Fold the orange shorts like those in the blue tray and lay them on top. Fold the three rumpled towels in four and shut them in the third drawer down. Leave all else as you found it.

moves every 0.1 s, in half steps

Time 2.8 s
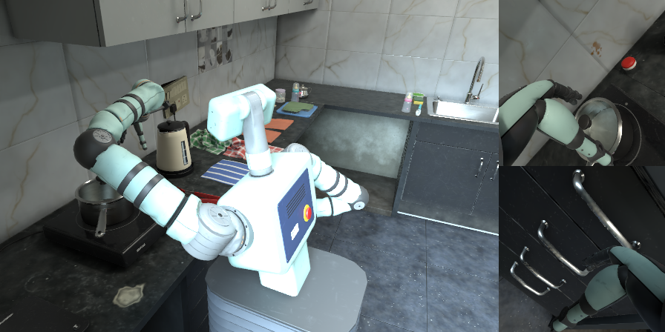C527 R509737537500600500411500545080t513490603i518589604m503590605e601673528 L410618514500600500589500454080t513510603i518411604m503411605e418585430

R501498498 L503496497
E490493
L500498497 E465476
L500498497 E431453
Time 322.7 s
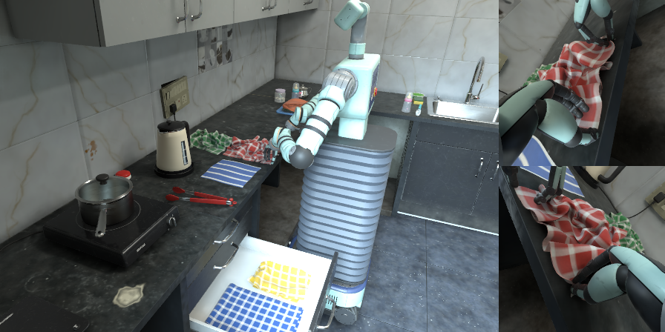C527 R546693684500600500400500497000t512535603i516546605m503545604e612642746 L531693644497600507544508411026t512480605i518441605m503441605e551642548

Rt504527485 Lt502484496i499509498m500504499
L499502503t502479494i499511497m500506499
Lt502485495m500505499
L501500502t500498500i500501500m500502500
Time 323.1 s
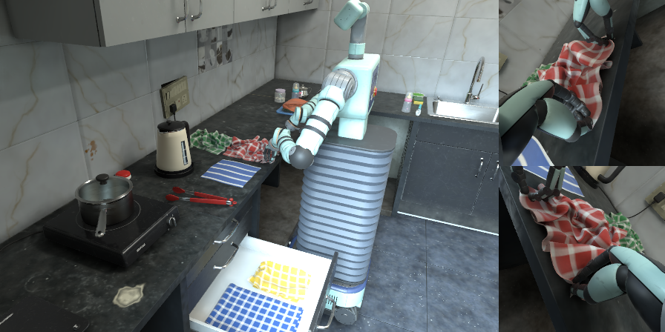C527 R546693684500600500400500497000t512535603i516546605m504545604e612642746 L531694645497600508544508411000t514462600i517452603m503447604e551642548

Ri500480490 L503502501t499507503i500496502m500500501
L503504501t498515505i501493503m500498502
L502506499t499514504i501493503m500497502
L502508499500502500500t499512504i501495502m500499502
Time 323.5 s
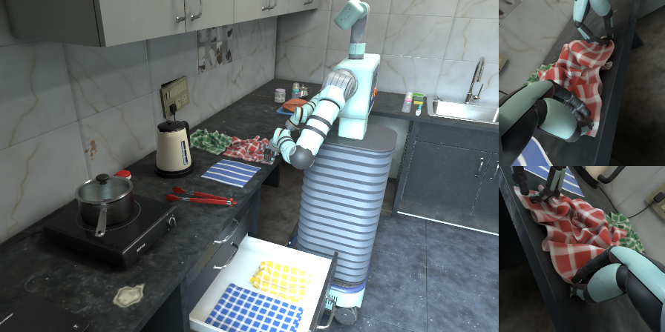C527 R546693684500600500400500497000t513535603i518546605m504545604e612641746 L531694645496600508544509411005t514466602i517450604m503447604e551642548

L500506500t499512503
Lt499509503i500498501m500501501
L500506500t500503501i500501500
Lt500497500i500504499m500501500
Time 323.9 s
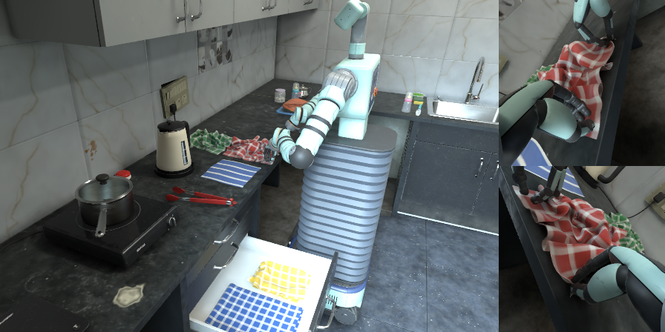C527 R546693684500600500400500497000t513536603i518546605m504545604e612642746 L531694645496600508543509410005t513467602i518450605m503449605e551642548

L502504499t500494499i500506498m500502499
Lt500493498i500506498m500503499
Lt501492497i499506498m500504499
L500502500t501492497i499506498m500504499
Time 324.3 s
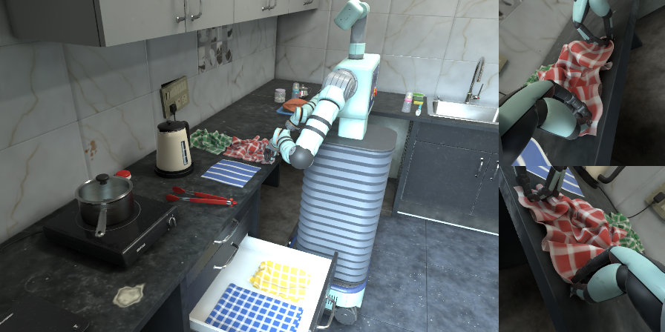C527 R546693684500600500400500497000t513536603i518546605m504545604e612642746 L531694645496600508543509410000t513461601i517455603m503452603e551642548

L500504500t501491496i499507497
Lm500502499
Lt502493497i500506498m500501500
Lt503491496i500507498m500502500
L500504500t504487494i500510496m500503499
Lt504484492i499512495m500505498
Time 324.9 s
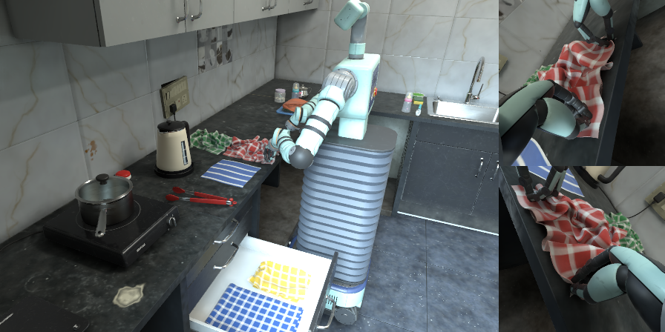C527 R546693684500600500400500497000t513536603i518546605m504545604e612642746 L531694645496600508543509410000t511459600i518456603m503454603e551642548

L501504502t504482491i499513494m501505498
R500498500 L500498500500500500500t502508504i500496502m500498502
Lt503506504i502498502m500501502
Lt503504504i502500502
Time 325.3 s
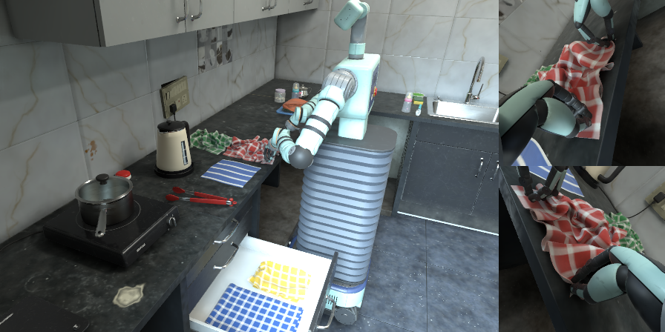C527 R546693684500600500400500497000t513536603i518546605m504545604e612642746 L530694646496600509543509410000t511462603i517455604m503455604e551642548

L502500499t502501502m500503501
Lt502499502i500504501m500504501
Lt502498501i500505499m500505500
L502498499i500506499m500506500
